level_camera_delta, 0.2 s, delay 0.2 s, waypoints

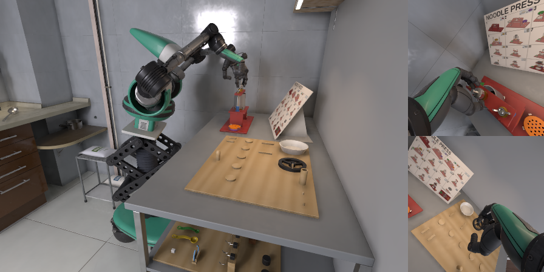R 136 120 1023, 6 100 0, 100 -6 -4, 17, tips 17 24 106, 17 70 108, 6 43 74, -10 40 66, -21 39 59. L 225 194 1425, 0 100 -1, -73 0 -69, 37, tips 15 -21 124, 24 -73 126, 6 -73 125, -10 -40 66, -21 -39 60. Base. Camera 447, 0 35 94, 100 0 0

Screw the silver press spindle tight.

R500499500501501500501t500500501i500499500m500500499l500500500 L500500500501406500483t500493500i500508499m500509500r500500500l500500499 B500500500
